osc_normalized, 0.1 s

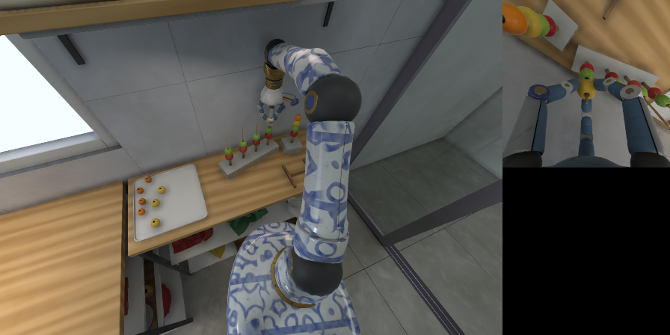R 612 4 194, 1 -1 -100, -34 94 -1, 26, tips 0 -21 146, 18 10 146, -18 11 146. Base. Camera 12 144 698, 58 -6 -81, -10 -99 0

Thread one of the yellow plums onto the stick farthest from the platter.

[-0.001, 0.000, -0.035, 0.000, 0.000, 0.000, 0.83, 0.000, 0.000, 0.000, 0.000, 0.000, 0.000, 0.000, 0.000, 0.000, 0.000, 0.000, 0.000]
